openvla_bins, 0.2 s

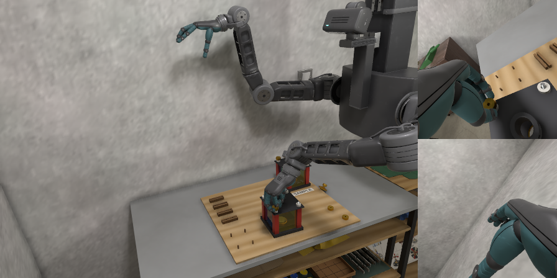R -64 -359 1156, -49 84 22, -84 -39 -38, 96, tips 15 -12 123, 21 106 124, 4 106 125, -13 107 122. L 247 249 1096, 11 92 39, 90 -25 36, 17, tips 16 -30 124, 23 -62 125, 6 -63 125, -10 -40 60. Base. Camera 830, -10 -91 -39

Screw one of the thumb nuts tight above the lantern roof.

128 128 128 128 128 128 255 128 128 128 128 128 128 128 128 128 128 128 128 128 128 128 135 200 158 6 128 127 128 128 129 128 128 129 128 128 128 128 128 128 128
